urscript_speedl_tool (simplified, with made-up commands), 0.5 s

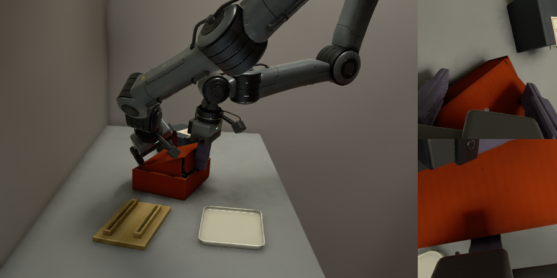R 5 405 1053, -9 99 4, 35 0 94, 0. L -115 404 1118, 9 69 72, 79 -49 38, 94. Base. Camera 475, 2 30 95, 100 -6 0

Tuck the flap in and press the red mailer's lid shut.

right: speedl(in_tool([-0.008, 0.000, -0.002, 0.00, 0.00, 0.00]), a=5)
right: rq_move(255)
left: speedl(in_tool([-0.002, -0.001, 0.003, 0.05, -0.01, 0.04]), a=5)
left: rq_move(0)
set_base([0.000, 0.000, 0.000])
